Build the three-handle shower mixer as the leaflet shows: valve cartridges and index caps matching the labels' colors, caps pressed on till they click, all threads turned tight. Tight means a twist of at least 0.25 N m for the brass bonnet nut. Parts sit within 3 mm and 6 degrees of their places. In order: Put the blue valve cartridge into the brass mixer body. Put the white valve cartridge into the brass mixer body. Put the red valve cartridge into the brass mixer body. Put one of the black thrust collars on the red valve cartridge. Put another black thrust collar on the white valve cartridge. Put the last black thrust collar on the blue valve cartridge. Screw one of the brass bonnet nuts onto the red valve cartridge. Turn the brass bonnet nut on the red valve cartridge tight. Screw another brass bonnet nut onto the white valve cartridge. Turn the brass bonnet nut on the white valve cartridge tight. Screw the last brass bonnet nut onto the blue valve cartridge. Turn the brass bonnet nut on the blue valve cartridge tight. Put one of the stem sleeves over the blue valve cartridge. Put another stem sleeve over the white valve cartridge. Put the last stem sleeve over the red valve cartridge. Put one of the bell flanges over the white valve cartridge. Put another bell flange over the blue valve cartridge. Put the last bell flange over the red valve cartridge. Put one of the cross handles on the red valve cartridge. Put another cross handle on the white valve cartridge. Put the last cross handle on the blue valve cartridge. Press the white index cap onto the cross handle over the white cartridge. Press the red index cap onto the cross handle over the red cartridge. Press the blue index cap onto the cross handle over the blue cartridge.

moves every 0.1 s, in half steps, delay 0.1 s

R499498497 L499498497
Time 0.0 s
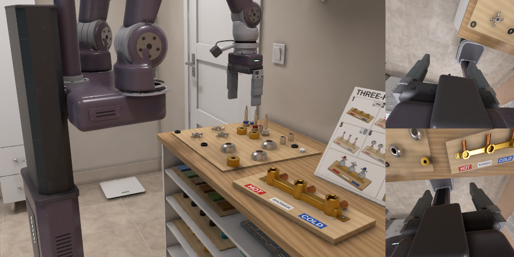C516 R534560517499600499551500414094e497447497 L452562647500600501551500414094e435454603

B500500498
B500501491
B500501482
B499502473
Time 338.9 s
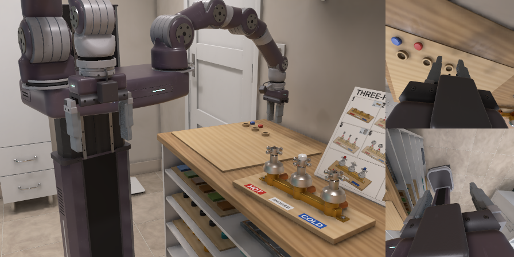C516 R455560428499600501423500436094e430448461 L583607634500600500553500415038e541507598

L500498498
hold
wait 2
B496501500
B484504499
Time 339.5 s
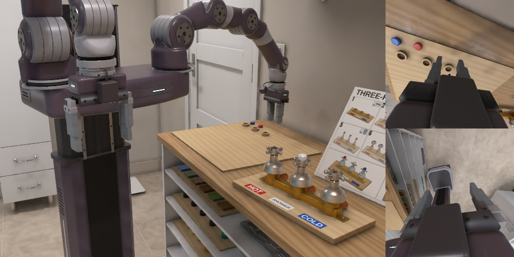C516 R455560428499600501423500436094e430448461 L583607634500600500553500415038e542508598

B469508499
B459511498
B457511498
B463509499
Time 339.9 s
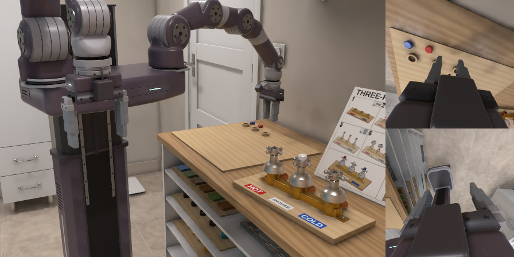C516 R450560437499600501423500436094e424448472 L579607643500600500552500415038e537508609

B476506500
hold
hold
hold
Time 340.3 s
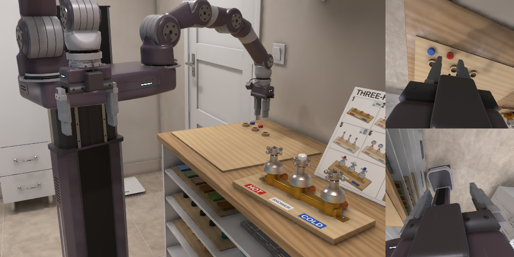C516 R444560450500600500423500436094e420448482 L574607655500600499552499415038e532507618

hold
hold
hold
hold
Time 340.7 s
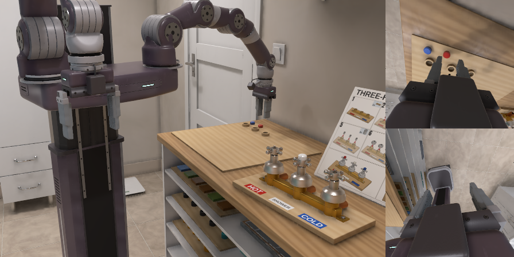C516 R445560448499600501423500436094e420448482 L574607653500600500552500415038e532508618

hold
hold
hold
L496518502
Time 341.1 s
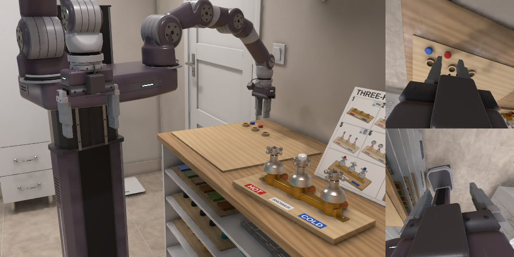C516 R445560448499600501423500436094e420448482 L574607653500600500552500415038e532507618

L491538505
L492544503
L494538501
L496528500
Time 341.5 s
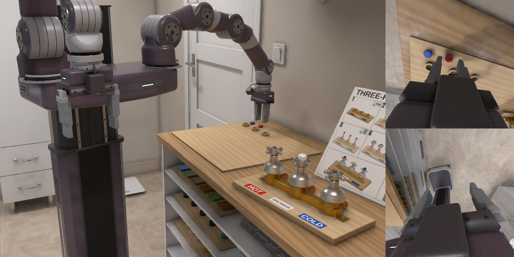C516 R445560448499600501423500436094e420448482 L573614654500600500552500415038e532513619

L498518498
L498508498
hold
L498498500
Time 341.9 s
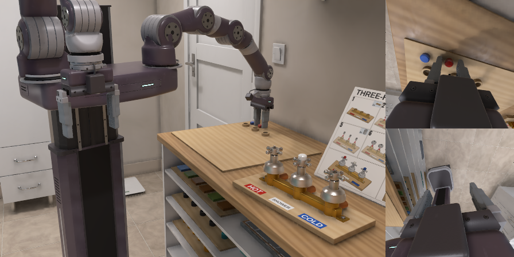C516 R445560448499600501423500436094e420448482 L573619654500600500552500415038e532518619

L498498500500500500462
hold
hold
hold
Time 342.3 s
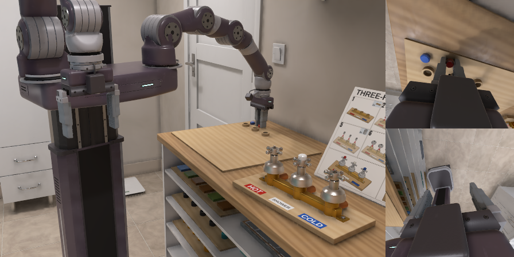C516 R445560448499600501423500436094e420448482 L573619654500600500552500415021e532518619

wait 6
L498472500
L496444496
L494426475
L493426449500502500500
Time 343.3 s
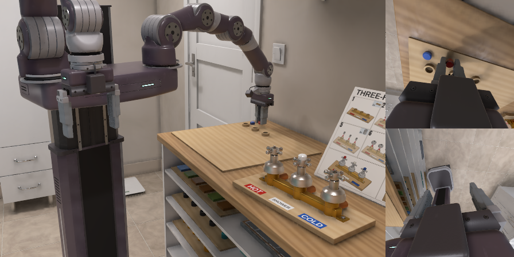C516 R445560448499600500423500436094e420448482 L573613654500600500552500415021e532512619

L489440423
L487460402498504502500
L486474394498504502500
L486476392498504502500
